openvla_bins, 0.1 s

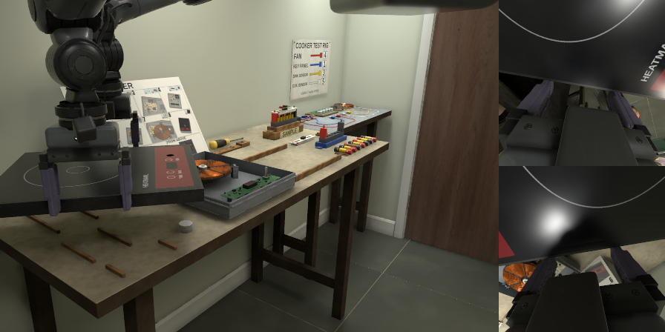R -312 -38 916, -1 95 32, -97 6 -21, 94. L -243 57 621, -1 96 27, 97 -5 22, 94. Base. Camera 1195, 2 -95 -30

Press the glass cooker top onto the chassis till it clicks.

128 128 128 128 128 128 255 128 128 128 128 128 128 255 128 128 128
